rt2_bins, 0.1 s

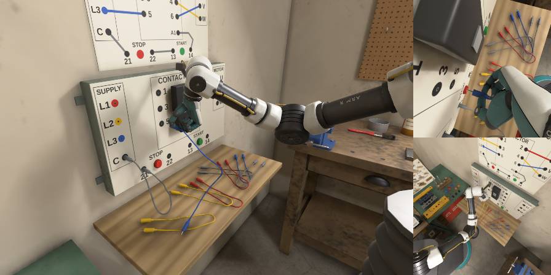R 504 -575 270, 72 6 -69, -57 -50 -65, 0, tips 19 38 105, 18 60 106, 6 45 63, -10 42 56, -22 41 51. Base. Camera 504 130 549, -15 -90 -41, -99 17 -2

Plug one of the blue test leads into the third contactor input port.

0 128 128 128 128 128 128 255 128 128 128 128 128 128 128 128 128 128 128 128 128 128 128 128 128 128
